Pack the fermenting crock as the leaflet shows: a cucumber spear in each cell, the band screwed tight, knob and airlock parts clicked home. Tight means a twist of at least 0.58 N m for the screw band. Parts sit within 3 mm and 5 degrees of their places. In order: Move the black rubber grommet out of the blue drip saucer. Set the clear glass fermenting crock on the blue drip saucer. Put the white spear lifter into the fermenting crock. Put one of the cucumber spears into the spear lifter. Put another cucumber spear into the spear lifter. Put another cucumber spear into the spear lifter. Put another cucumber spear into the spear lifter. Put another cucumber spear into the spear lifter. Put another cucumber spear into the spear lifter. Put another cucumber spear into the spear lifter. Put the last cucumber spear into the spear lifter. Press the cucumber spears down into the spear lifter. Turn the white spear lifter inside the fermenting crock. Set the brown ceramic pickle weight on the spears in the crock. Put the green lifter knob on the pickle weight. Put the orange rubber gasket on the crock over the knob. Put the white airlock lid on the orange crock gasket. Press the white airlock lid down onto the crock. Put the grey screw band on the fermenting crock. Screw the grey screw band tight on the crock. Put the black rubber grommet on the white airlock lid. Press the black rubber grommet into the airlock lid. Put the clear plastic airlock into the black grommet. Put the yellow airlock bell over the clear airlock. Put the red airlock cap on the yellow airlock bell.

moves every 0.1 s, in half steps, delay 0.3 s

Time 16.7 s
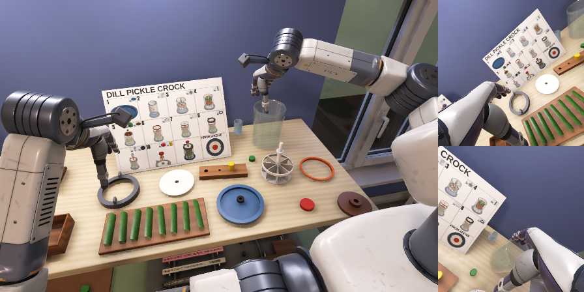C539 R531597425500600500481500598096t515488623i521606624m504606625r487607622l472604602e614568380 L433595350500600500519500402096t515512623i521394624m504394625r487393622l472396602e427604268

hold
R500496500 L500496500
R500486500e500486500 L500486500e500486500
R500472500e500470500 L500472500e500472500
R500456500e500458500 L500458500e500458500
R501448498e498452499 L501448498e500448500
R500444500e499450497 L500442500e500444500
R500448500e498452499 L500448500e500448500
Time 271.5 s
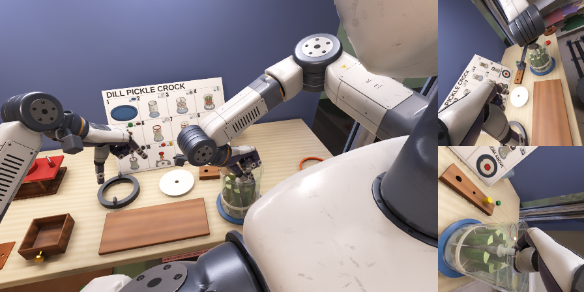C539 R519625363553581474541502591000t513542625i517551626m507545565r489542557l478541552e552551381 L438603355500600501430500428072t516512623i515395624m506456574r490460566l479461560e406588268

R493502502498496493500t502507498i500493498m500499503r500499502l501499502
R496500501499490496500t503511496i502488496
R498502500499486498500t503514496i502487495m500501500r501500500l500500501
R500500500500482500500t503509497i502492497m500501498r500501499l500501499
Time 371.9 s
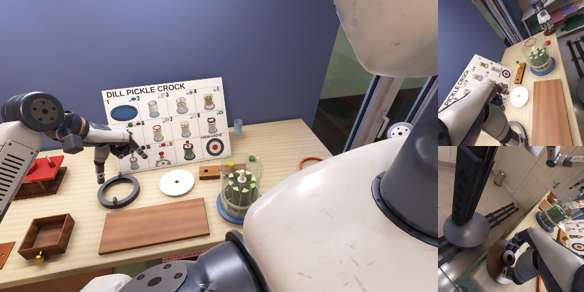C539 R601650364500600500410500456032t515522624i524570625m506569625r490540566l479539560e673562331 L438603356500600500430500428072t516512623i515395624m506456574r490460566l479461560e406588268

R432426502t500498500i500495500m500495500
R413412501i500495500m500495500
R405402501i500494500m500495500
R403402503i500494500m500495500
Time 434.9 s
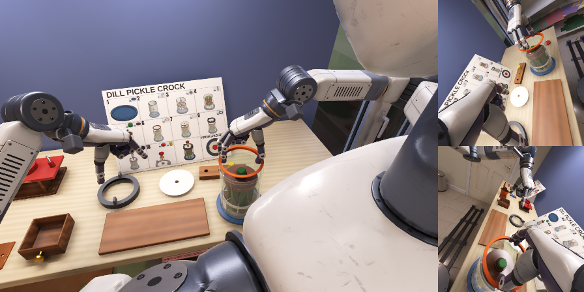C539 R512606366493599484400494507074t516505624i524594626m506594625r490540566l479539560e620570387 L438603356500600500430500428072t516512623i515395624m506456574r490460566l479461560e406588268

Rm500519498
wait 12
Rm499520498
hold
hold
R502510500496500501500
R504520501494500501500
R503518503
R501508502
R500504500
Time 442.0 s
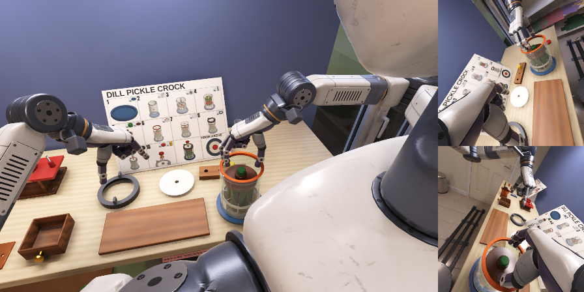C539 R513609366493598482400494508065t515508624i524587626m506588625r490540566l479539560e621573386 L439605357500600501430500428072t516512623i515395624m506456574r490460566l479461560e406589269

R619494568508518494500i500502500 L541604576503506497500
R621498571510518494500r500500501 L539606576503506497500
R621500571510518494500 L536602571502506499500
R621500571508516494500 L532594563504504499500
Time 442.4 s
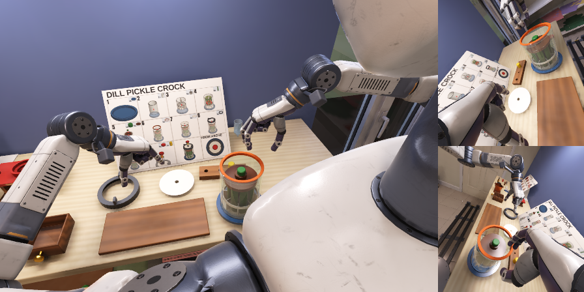C539 R529603376494599486401496516053t515514624i524582625m506583625r490540565l478539559e635569380 L445622369502600502427503431072t516512623i515395624m506456574r490460566l479461560e410597277

R621500571508516494500 L523574547504504499500
R621500571508518494500 L513554524
R613500567510518494500 L504530509
R603500560508516494500 L500514500
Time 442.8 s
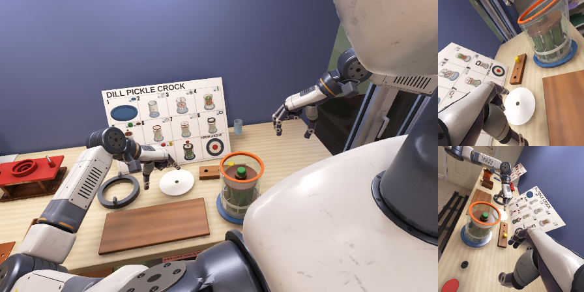C539 R553603390496600493404498528062t514508624i523585626m506585625r490540566l478539560e654567365 L452641383504600503425505434072t516512623i515395624m506456574r490460566l479461560e418607288

R581500547505512495500
R555500534505508497500
R530500520
hold
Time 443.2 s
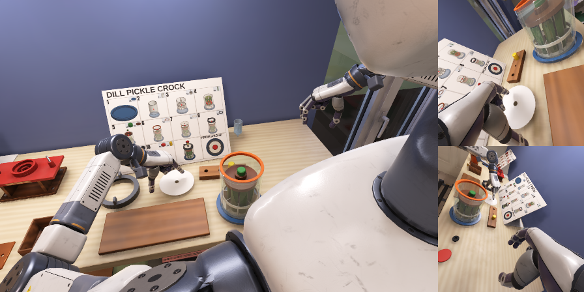C539 R575603403499600498408500539062t514508624i523585626m506585625r490540566l478539560e664566351 L453647385504600504425506435072t516512623i515395624m506456574r490460566l479461560e420610290

R502500500
hold
hold
hold
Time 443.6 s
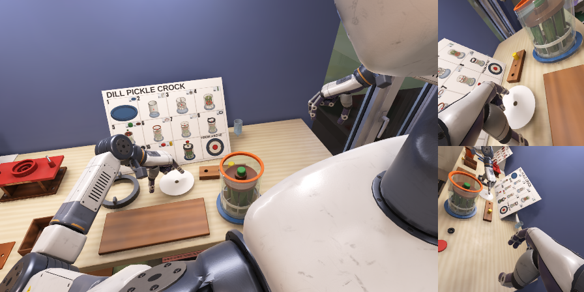C539 R581603407499600500409500541062t514508624i523585626m506585625r490540566l478539560e666565347 L453647385504600504425506435072t516512623i515395624m506456574r490460566l479461560e420611290

hold
R500500500
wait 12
Lt500485501i500511501
Lt500482498
Lt499484496i499513500
Lt500488488i500513489
Lt500491487i500514485
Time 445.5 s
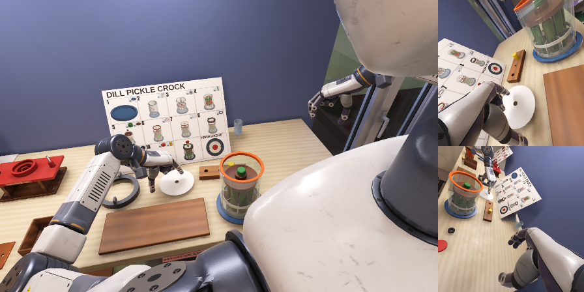C539 R581603407500600500409500541062t514508624i523585626m506585625r490540566l478539560e666565347 L453647385504600504425506435055t516500624i515404625m506456574r490460566l479461560e420611290

Lt500495498i500504499m500500499r500500499l500500499
Lt500500498i500500496m500501500r500499500l501500500
Lt500498497i500501499r500499500l501500500
Lt501494494i501506495m500500499r500500499l500500499
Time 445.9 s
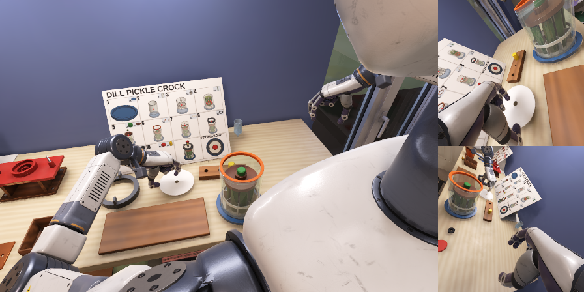C539 R581603407500600500409500541062t514508624i523585626m506585625r490540566l478539560e666565347 L453647385504600504425506435034t516487612i515420614m506456574r490460566l479461560e420611290

Lt500492496i501507498m500500497r500500497l500500497
Lt500502501i500499500m500499500r500501500l499500500
Lt500501501i500500499m499500500r499500500l501500500
L500506500t500503500i499496500m500500502r500500502l500500502
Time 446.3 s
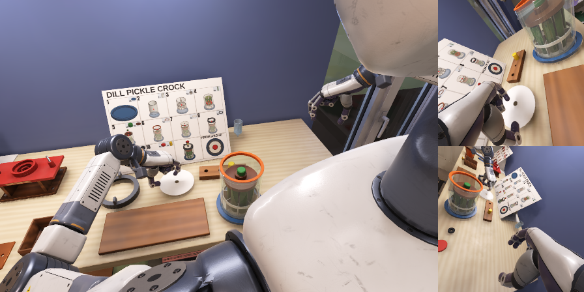C539 R581603407500600500409500541062t514508624i523585626m506585625r490540566l478539560e666565347 L453647385504600504425506435029t516483609i516422613m506457573r490460565l479461559e420611290

L502514499t500498498i500501499m500500499r500499500l501500500
L503526497t500495498i500504499m500500497r500500497l500500497
L502538499i501505499m500500497r500500497l501500497
L500542498t500504500i500498497m500500502r500500501l500500501
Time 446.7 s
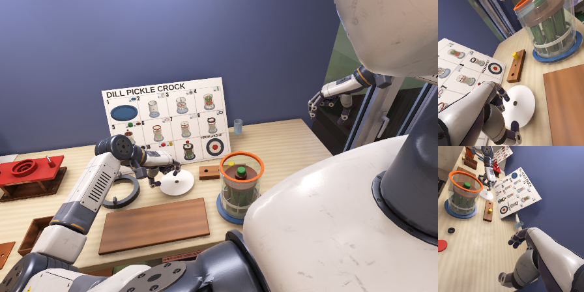C539 R581603407500600500409500541062t514508624i523585626m506585625r490540566l478539560e666565347 L453647385504600504425506435030t516484609i515421613m506457573r490460565l479461559e420611290

L500536498t500506501i500495498r500500502l500500502
L500522500r500500502
Lt500503501r500500501l500500501
Lr500500501
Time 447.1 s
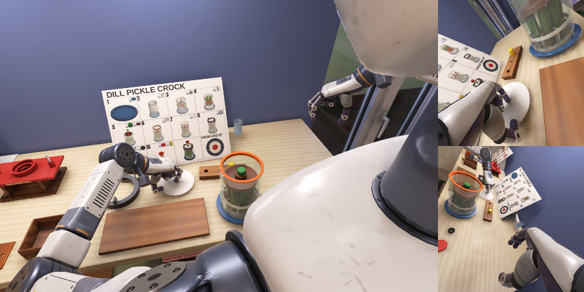C539 R581603407500600500409500541062t514508624i523585626m506585625r490540566l478539560e666565347 L453655384504600504425506435027t516482608i516423610m506457572r490460564l479461558e422613289

Lt500503502
hold
Lt499504502
Li499499500
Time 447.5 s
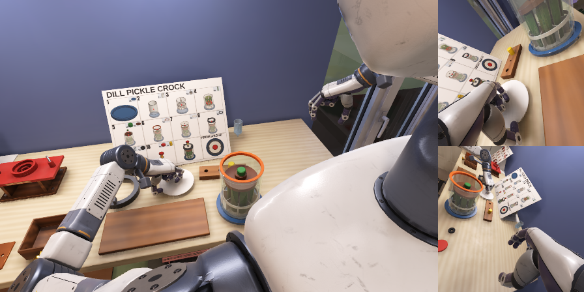C539 R581603407500600500409500541062t514508624i523585626m506585625r490540566l478539560e666565347 L453655384504600504425506434031t516484607i516421610m506456574r490460566l478461559e422614289

Lt499504503
Lt499505503
hold
L498502500
L496490499499502498500
L495468503499510498500
